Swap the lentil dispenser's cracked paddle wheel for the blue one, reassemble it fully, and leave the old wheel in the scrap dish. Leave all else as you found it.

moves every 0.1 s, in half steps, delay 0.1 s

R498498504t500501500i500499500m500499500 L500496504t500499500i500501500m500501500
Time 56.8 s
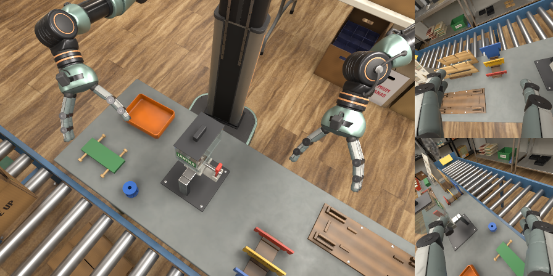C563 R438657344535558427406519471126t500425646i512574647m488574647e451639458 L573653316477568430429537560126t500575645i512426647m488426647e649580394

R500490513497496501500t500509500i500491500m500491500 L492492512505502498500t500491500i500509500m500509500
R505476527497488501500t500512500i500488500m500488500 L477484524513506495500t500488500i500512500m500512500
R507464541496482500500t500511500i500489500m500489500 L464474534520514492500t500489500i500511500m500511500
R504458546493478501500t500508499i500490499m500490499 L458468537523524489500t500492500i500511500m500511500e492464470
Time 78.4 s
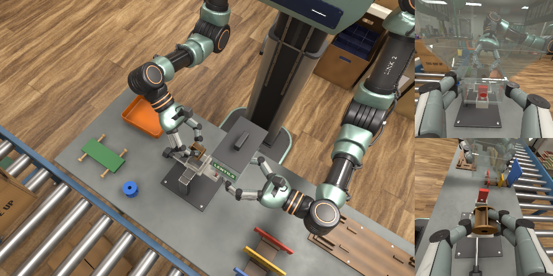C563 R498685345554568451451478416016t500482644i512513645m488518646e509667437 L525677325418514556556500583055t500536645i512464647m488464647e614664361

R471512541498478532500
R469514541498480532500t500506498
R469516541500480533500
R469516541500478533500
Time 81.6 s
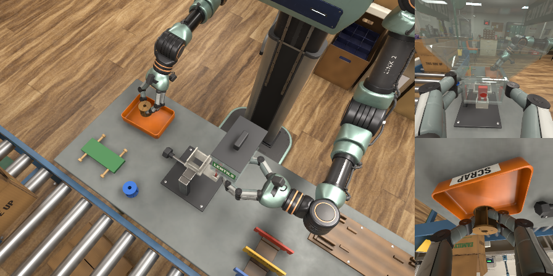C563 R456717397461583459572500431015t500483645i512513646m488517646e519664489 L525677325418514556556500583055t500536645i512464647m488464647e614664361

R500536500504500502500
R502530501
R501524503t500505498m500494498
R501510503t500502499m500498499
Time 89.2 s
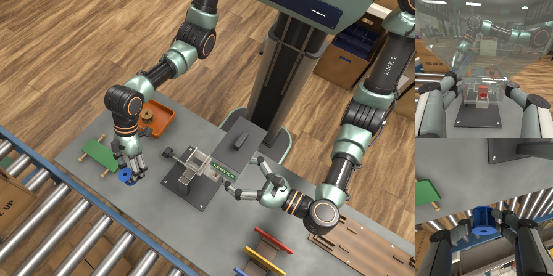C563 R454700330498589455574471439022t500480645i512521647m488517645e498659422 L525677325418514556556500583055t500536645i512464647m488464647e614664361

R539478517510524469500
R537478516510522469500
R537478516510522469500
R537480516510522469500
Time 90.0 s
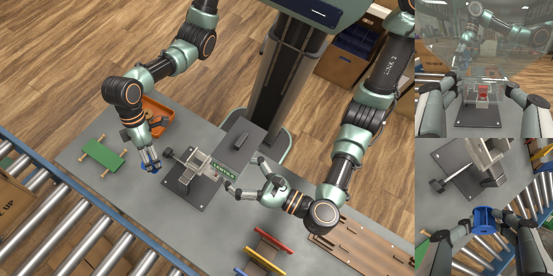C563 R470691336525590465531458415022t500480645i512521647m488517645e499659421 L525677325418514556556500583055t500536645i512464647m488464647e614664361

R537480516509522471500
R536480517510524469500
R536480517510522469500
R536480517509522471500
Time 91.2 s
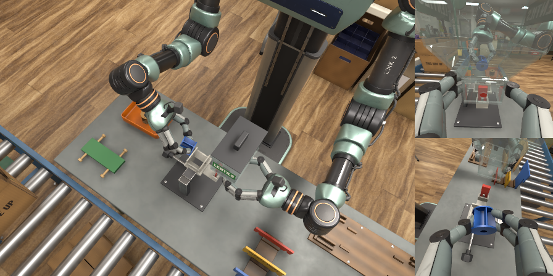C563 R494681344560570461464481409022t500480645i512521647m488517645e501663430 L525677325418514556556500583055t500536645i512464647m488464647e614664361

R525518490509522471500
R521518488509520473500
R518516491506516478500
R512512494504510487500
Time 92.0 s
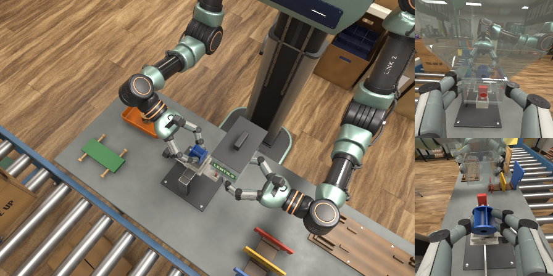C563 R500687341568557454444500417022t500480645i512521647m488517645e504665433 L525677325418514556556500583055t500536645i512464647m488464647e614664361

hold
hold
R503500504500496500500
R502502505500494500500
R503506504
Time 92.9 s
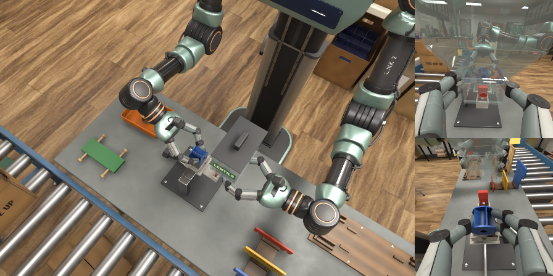C563 R500691341569557456446500416022t500480645i512521647m488517645e504665433 L525677325418514556556500583055t500536645i512464647m488464647e614664361

R501528503t500513495i500488496m500495498
R501516503t500507497i500494498m500500499
Rt500494499i500504499m500509501
Rt500486500i500511499m500515501
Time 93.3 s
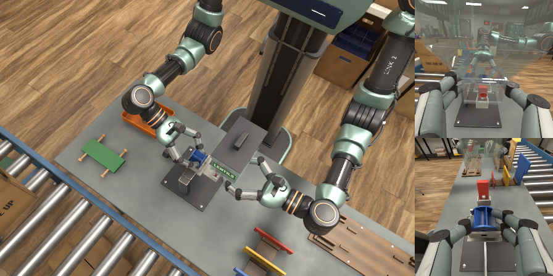C563 R500696341569557456446500416022t500481645i512521647m488518645e504665434 L525677325418514556556500583055t500536645i512464647m488464647e614664361

Rt500484501i500513500m500516502
Rt500489501m500516502
Ri500505500m500516501
R498502499t500499500i500501500m500516501
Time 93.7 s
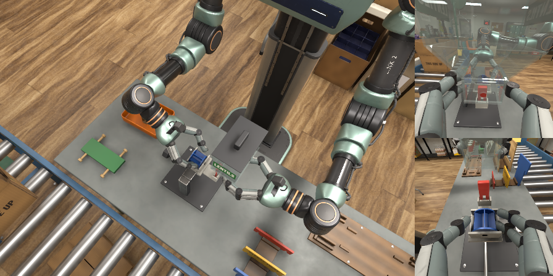C563 R501695342569557456446500416045t500466646i512532646m488525645e504665434 L526677325418514556556500583055t500536645i512464647m488464647e614664361

Rm500516501
Rm500502500
Rm500495500
Rm500493500
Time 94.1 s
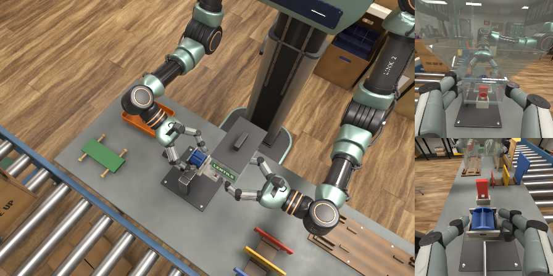C563 R500696341569557456446500416055t500465646i512533646m488541646e504665434 L525677324418514556556500583055t500536645i512464647m488464647e614664361

hold
R501496503t500495500i500505500m500502500
R496482505
R487466509t500496500i500504500 L498496504
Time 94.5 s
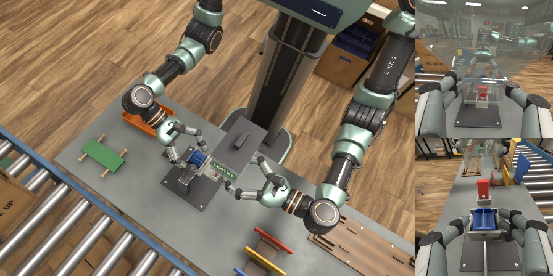C563 R500695342569557456446500416055t500463646i512535646m488536647e504665434 L525677325418514556556500583055t500536645i512464647m488464647e614664361

R473456518 L485498513
R459458529499500502500t500504500i500497500m500497500 L465500525
R443476544497500507500t500504499 L445500540
R433498556493502514500t500503500 L430502548
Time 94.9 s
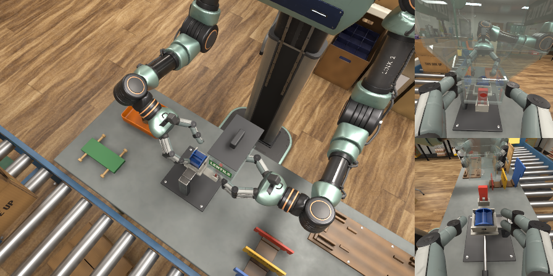C563 R495688345569558456446499416059t500462646i512537646m488537646e499665436 L522677327418514556556500583055t500536645i512464647m488464647e611665363

R435522562490502520500t500504500i500497500m500497500 L425510553
R441540562488504525500t500509499i500493499m500493499 L433520547
R443548562487504527500t500499500i500499500m500499500 L457532533
R447552559487504527500t500497500 L479538516
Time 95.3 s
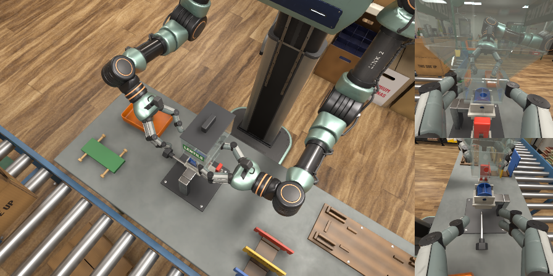C563 R479693359557565449446484418045t500469645i512532646m488532646e490665456 L505681338418514556556500583055t500536645i512464647m488464647e598666371

R453562551487504527500 L495534506
R463570540489504523500 L502524501
R484574515493504514500i500501500m500501500 L502510501
R503574493497502507500 L502502501
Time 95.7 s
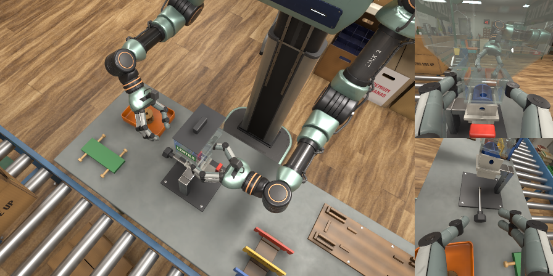C563 R469708368544569442448467421051t500465645i512533646m488533646e490665467 L504688339418514556556500583055t500536645i512464647m488464647e597665371

R513560486
R512540488
R507518495
hold
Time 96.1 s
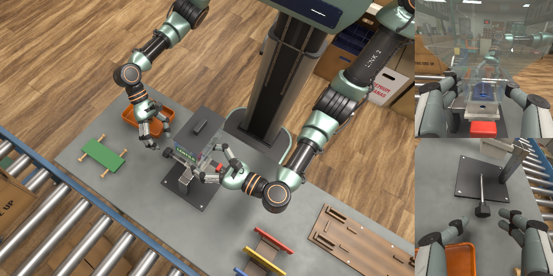C563 R471720366542569442448466422052t500465645i512534646m488534646e494667463 L503689339418514555556500583055t500536645i512464647m488464647e597665371

hold
hold
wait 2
L503496499
R504496500
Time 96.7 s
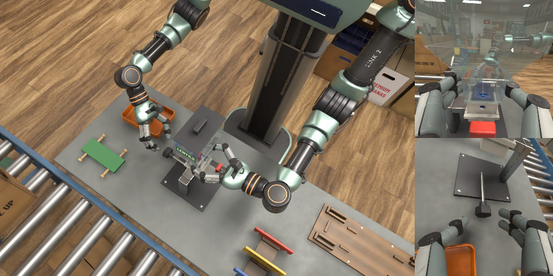C563 R471720366542569442448466422052t500465645i512534646m488534646e494667463 L504689339418514555556500583055t500536645i512464647m488464647e597665371

hold
R502498501 L502496501
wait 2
R503500499t500502500i500499500m500499500 L502498501
R505502498t500507499i500495499m500495499 L503502504
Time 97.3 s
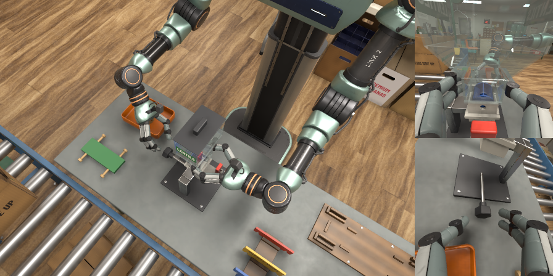C563 R471720365542569442448466422052t500465645i512534646m488534646e494667462 L504688339418514555556500583055t500536645i512464647m488464647e597665371

R506504496t500503500i500498500m500498500 L503506504
R507506495t500508498i500494499m500494499 L504508502
R505506494t500498501i500501501m500501501 L502506501
R504506495 L502506501
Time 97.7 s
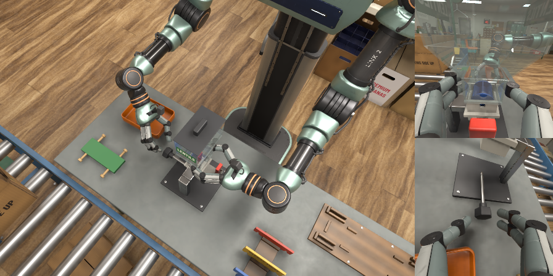C563 R472721364542569442448466422041t500471644i512530646m488530646e495667461 L504690339418514555556500583055t500536645i512464647m488464647e597665370

R506504496 L502506501
R507504495t500498500 L502506501
R507504495 L504508502
R507506495500498500500 L504508502
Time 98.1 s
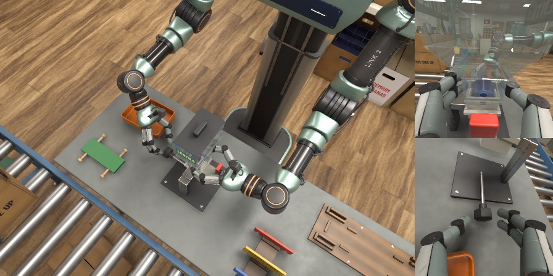C563 R473723363542569442448466422047t500467646i512532647m488532647e496667459 L503692339418514555556500583055t500536645i512464647m488464647e597665370

R505506494 L502506501
R504506495 L502506501
R506506496 L502508501
R507504495 L504508502
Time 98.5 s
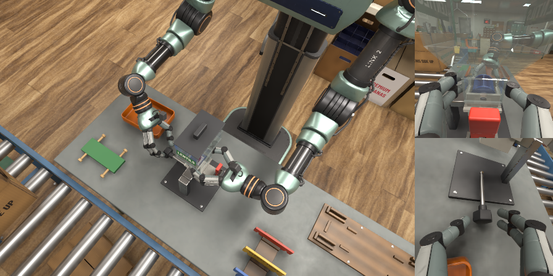C563 R474725362543569442449466421047t500467645i512532647m488532647e497668457 L503694339418514555556500583055t500536645i512464647m488464647e596665369

R507504495 L504506502
R506506496 L504506502
R505504498 L502504501
R503500499 L502502501
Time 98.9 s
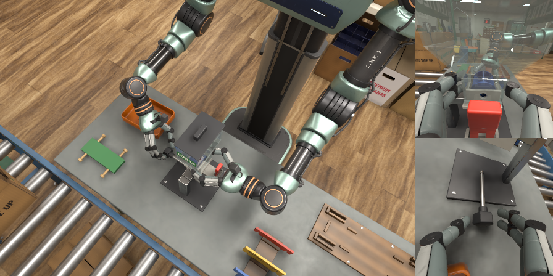C563 R475726360543569442449466421047t500468645i512532647m488532647e497668456 L504696339418514555556500583055t500536645i512464647m488464647e596664369

hold
hold
Rt500504501i500494500m500494500 Lt500488498i500510498m500510498
Lt500499500i500500501m500500501
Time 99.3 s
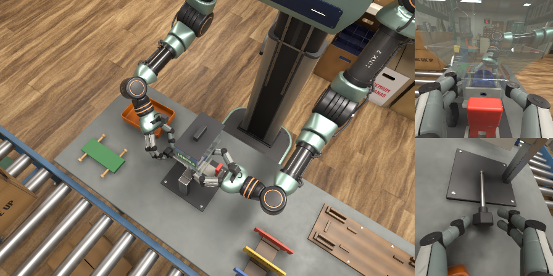C563 R475726360543569442449466421045t500468645i512531647m488531647e497668456 L503697339418514555556500583056t500537645i512464647m488464647e596664369

Rt500505501 Lt500501500i500498500m500498500
Rt500505500i500494500m500494500 Lt500503500i500497500m500497500
Rt500506500i500494500m500494500 Lt500504500i500497500m500497500
Rt500506500i500494500m500494500 Lt500506500i500495500m500495500
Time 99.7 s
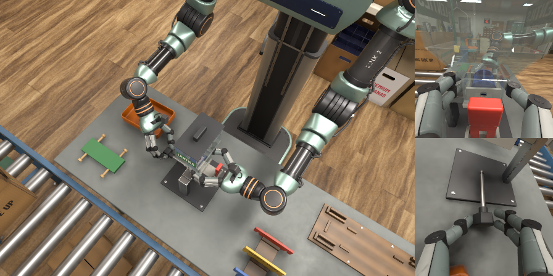C563 R475726360543569442449466421034t500473646i512524647m488525647e497668456 L503696339418514555556500583061t500539646i512461647m488461647e596664369

Rt500501500i500494500m500499500
Rt500506498i500496499m500495498 Lt500503500
Rt500514494i500491496m500489496
Rt500523491i500485494m500483494
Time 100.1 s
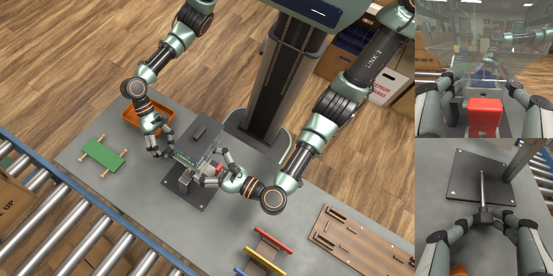C563 R475726360543569442449466421030t500475646i512521647m488523647e497668456 L504696339418514555556500583070t500544646i512457647m488457647e596664369

R502498501t500523491i500483494m500482494
hold
Ri500483494
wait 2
R502480501 L518496491
R498462504 L534492481
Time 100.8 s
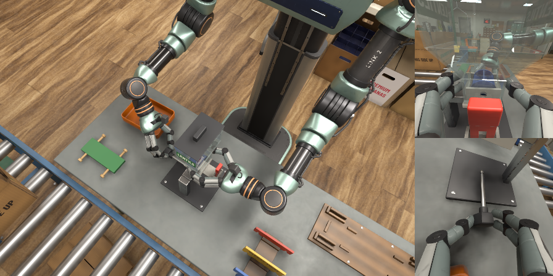C563 R475726360543569442449466421028t500477645i512521647m488523647e497668456 L504696339418514556556500583070t500544646i512457647m488457647e597664368

R484456515 L543490476
R468456525 L543488476t500496500i500504500m500504500
R451450532499500497500 L534488481498500499500t500488500i500512500m500512500
R446444534t500520492i500484494m500483494 L521486488t500488500
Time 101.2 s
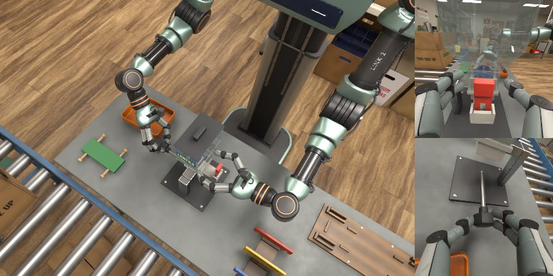C563 R471718363542570442449466421028t500477645i512521647m488523647e494667460 L512695334418514555556500583069t500544646i512457647m488457647e601665366

R458432526497500496500 L518486491499500497500t500488500i500512500m500512500
R478424514495500496500 L518486491499500497500t500498499i500502499m500502499
R496432503497498496500 L518484491498500499500t500491498i500508498m500508498
R510452494499498497500 L517486493498500499500t500497500i500503500m500503500
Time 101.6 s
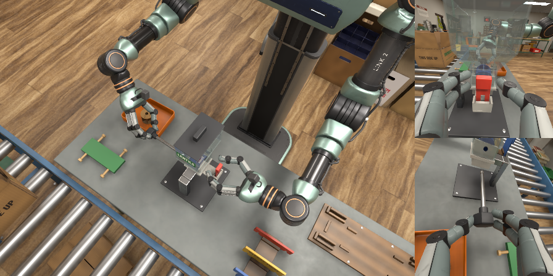C563 R462702368544567441448466422028t500477645i512521646m488523647e483662467 L516692331418516555556500583044t500531645i512470647m488470647e606665365

R520470487 L512490494t500492499i500507499m500507499
R522484486 Lt500499501i500502501m500502501
R515494492 Lt500496499i500504499m500504499
Lt500489497i500509498m500509498
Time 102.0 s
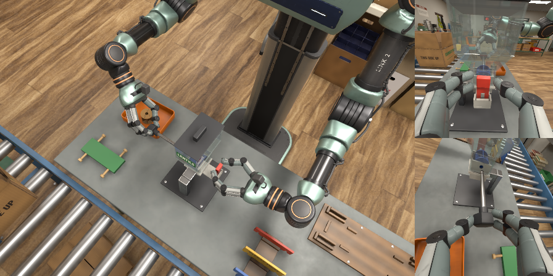C563 R465697366545567441448466422028t500477645i512521646m488523647e484662466 L518691330418517555556500583033t500525645i512475646m488475646e607665364

Lt500501500i500500501m500500501
Lt500500501i500501501m500501501
Lt500504502i500498501m500498501
Lt500493499i500505499m500505499
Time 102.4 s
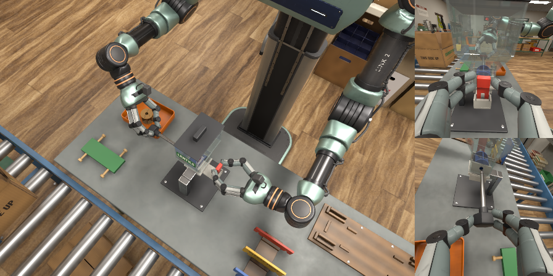C563 R466697365545567441448466422028t500477645i512521646m488523647e484663466 L517691330418517555556500583028t500523645i512478647m488478647e606665364

Lt500498501i500503500m500503500
Lt500496500i500504500m500504500
Lt500500501i500501500m500501500
Lt500491497i500506498m500506498
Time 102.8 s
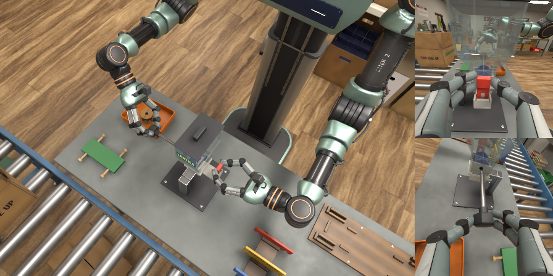C563 R466697365545567441448466422028t500477645i512521646m488523647e484663466 L517691330418517555556500583022t500520645i512481647m488481647e606665364

Lt500484493i500511496m500511496
Lt500481491i500514495m500514495
Lt500483492
Lt500483493i500516495m500515495
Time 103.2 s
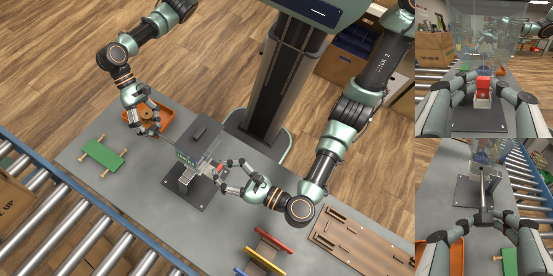C563 R466697365545567441448466422028t500477645i512521646m488523647e484663466 L517691330418517555556500583018t500517644i512481646m488481646e606665364

hold
Li500515495
hold
R506498501498502499500 L502494501
R511500501 L502490501
R512500499 L504488502
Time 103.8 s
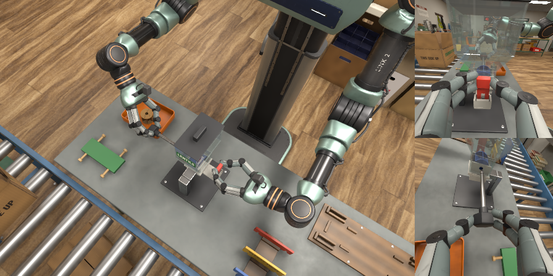C563 R466697365545566440447466422028t500477645i512521646m488523647e484663466 L517690330418517555556500583018t500517644i512482646m488482646e606665364

R512498494 L504488502
R512498494 L502488501
R511498496 L502488501
R511498496 L502488501
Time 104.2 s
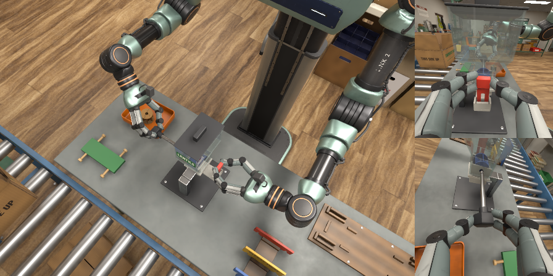C563 R468697364545566440447466422028t500477645i512521646m488523647e487664465 L517688330418517555556500583018t500517644i512482646m488482646e607665365

R512496494 L504488502
R512496494 L504488502
R511498496 L502488501
R511498496 L502488501
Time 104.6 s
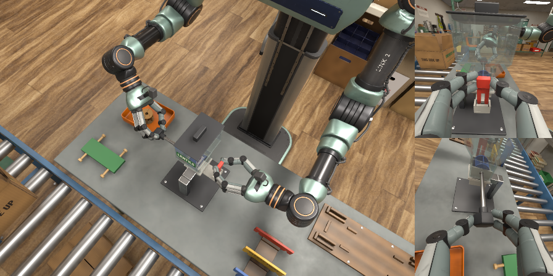C563 R470697363545566440447466422028t500477645i512521646m488523647e488665464 L518686330418517555556500583018t500517644i512482646m488482646e607665365

R512498494 L502488501
R512498494 L501488503
R509498495 L501486503
R509498495 L502488501
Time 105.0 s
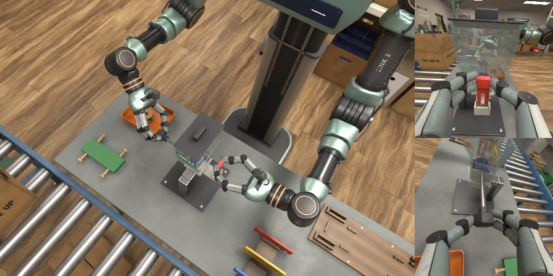C563 R472697361545566440447466422028t500477645i512521646m488523647e490665463 L518684330418517555556500583018t500517644i512482646m488482646e608665365

R511496496 L502488501
L502488501
L502488501
hold
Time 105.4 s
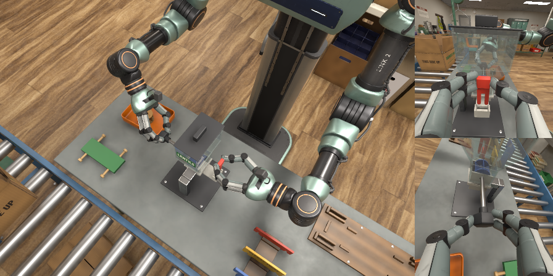C563 R474697360545566440447466422028t500477645i512521646m488523647e491666462 L518681330418517555556500583018t500517644i512482646m488482646e608665365

L501496503
hold
R502498501
R503498499
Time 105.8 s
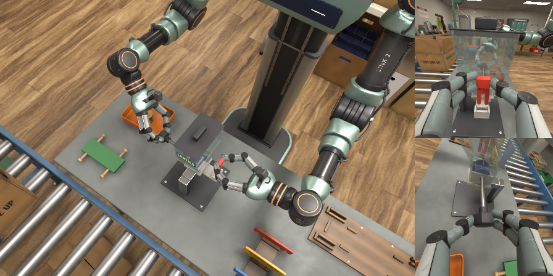C563 R474697360545566440447466422028t500477645i512521646m488523647e491666462 L518681330418517555556500583018t500517644i512482646m488482646e608665365

R512498493 L502500501
R521498488 L502502501501498498500
R528496484
R533496483
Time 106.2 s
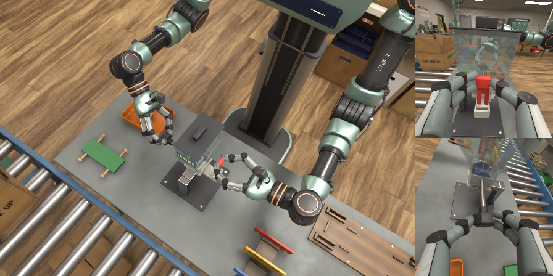C563 R477697358545566440447466422028t500477645i512521646m488523647e493667460 L517681330418517555555500583018t500517644i512482646m488482646e608665365

R540498477
R544498473
R544498474
R540496477
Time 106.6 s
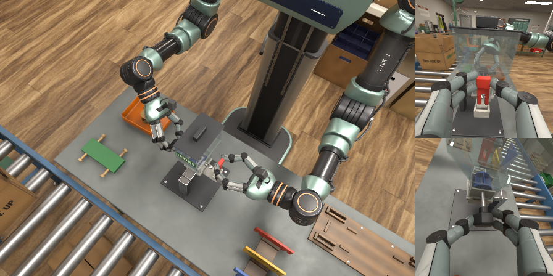C563 R486697352545566440447466422028t500477645i512521646m488523647e503669453 L518681330418517554555500583018t500517644i512482646m488482646e608666365

R530496484
R519498489
R509498495
hold
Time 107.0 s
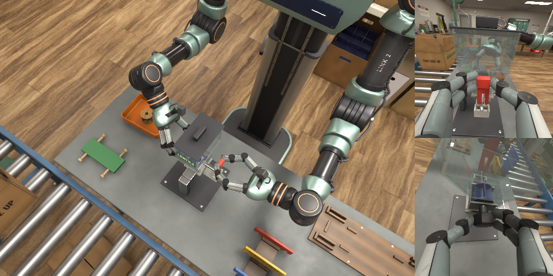C563 R490697349545566440447466422028t500477645i512521646m488523647e508669450 L518681330418517554555500583018t500517644i512482646m488482646e608665365

hold
hold
L501498503
hold
L500498504
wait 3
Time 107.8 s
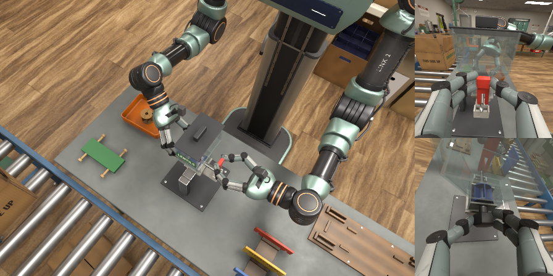C563 R490697349545566440447466422028t500477645i512521646m488523647e508669450 L517681330418517554555500583018t500517644i512482646m488482646e608666366

R501498503 L502500501
L502504501
L501508503
L501508503
L501508503
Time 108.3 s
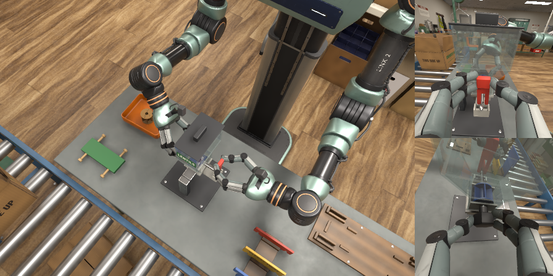C563 R490697349545566440447466422028t500477645i512521646m488523647e508669450 L517683330418517555555499583018t500517644i512482646m488482646e608666366

L502508501
L502508501
L501508503
L501508503
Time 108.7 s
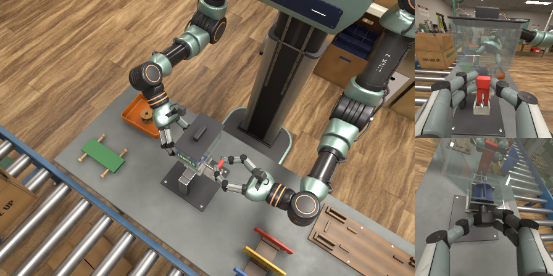C563 R490697349545566440447466422028t500477645i512521646m488523647e508669450 L518685330418517554555500583018t500517644i512482646m488482646e608665365

R499498502t500520493i500483494 L501508503
L501508503
L501508503
L502508501
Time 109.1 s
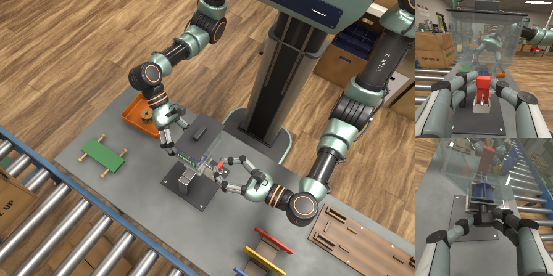C563 R490697349545566440447466422028t500476645i512521646m488523647e508669450 L517687330418517554555500583018t500517644i512482646m488482646e607665365

L502508501
L501508503
L501508503
L501508503
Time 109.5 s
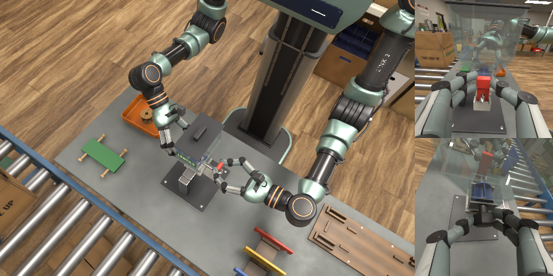C563 R490697349545566440447466422028t500476645i512521646m488523647e508669450 L517689330418517554555500583018t500517644i512482646m488482646e607665365

L501508503
L501506503
hold
hold
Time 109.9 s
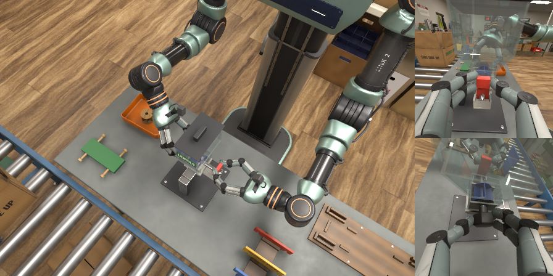C563 R490697349545566440447466422028t500476645i512521646m488523647e508669450 L517691330418517554555500583018t500517644i512482646m488482646e607665365

Rt500510497i500491497m500491498 L502500501t500491497i500508498m500507498
Rt500500499i500499500m500499500 Lt500501500i500501500m500501500
R502498501t500499500i500502500m500502500 Lt500501500i500498500m500499500
Rt500498500i500503500m500503500 Lt500502500i500497500m500497500
Rt500497500i500504500m500504500 Lt500503500i500496500m500496500
Rt500494500i500507500m500505500 Lt500505500i500496500m500495500
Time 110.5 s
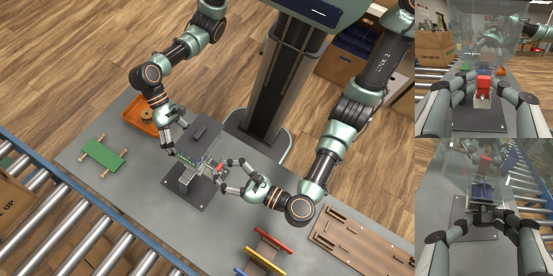C563 R490697349545566440447466422033t500474645i512523647m488525647e508669450 L517691330418517555555500583023t500520645i512480647m488480647e607665365

Rt500496500 Lt500505500i500496500
Ri500504500
hold
Lt500501501
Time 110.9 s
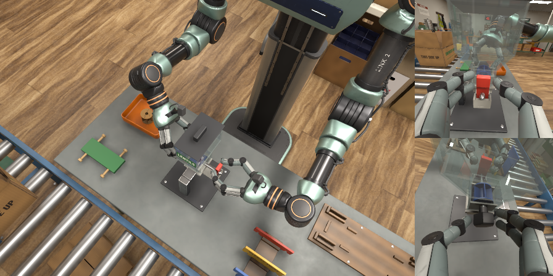C563 R490697349545566440447466422043t500469645i512530647m488529647e508669450 L517691330418517554555500583033t500525645i512475647m488475647e607665365

R496492509t500492500i500508500m500508500 L508496497t500509501i500492500m500492500
R488478521t500483500i500516500m500517500 L521494488t500517500i500483500m500483500
R478466532t500478500i500522500m500522500 L534488481t500522500i500478500m500478500
R472456540 L544484474
